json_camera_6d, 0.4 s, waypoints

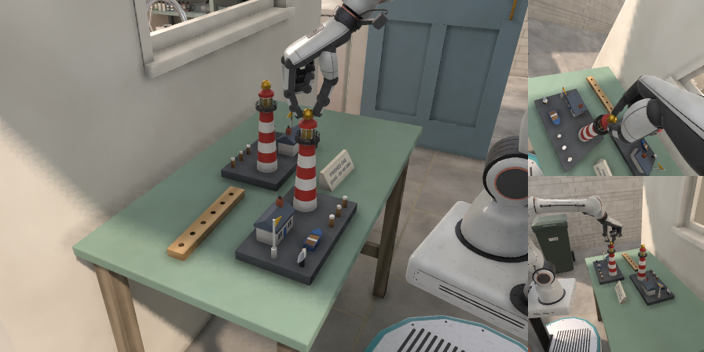R 98 -149 988, 3 86 50, -100 5 -1, 8, tips 19 46 176, 23 87 178, 9 63 99, -14 59 88, -31 58 79. Base. Camera 666, -2 -86 -51
{"arm": {"position": [0.098, -0.149, 0.988], "rotation": [0.032, 0.502, -0.864, -0.999, 0.046, -0.010], "gripper": 0.008, "thumb": [0.019, 0.046, 0.176], "index": [0.023, 0.087, 0.178], "middle": [0.009, 0.063, 0.099], "ring": [-0.014, 0.059, 0.088], "little": [-0.031, 0.058, 0.079]}, "base": [0.000, 0.000, 0.000]}

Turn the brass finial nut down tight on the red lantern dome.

{"arm": {"position": [0.099, -0.149, 0.987], "rotation": [0.032, 0.502, -0.864, -0.999, 0.046, -0.010], "gripper": 0.013, "thumb": [0.017, 0.043, 0.176], "index": [0.027, 0.090, 0.178], "middle": [0.009, 0.063, 0.099], "ring": [-0.014, 0.059, 0.087], "little": [-0.030, 0.058, 0.079]}, "base": [0.000, 0.001, 0.000]}
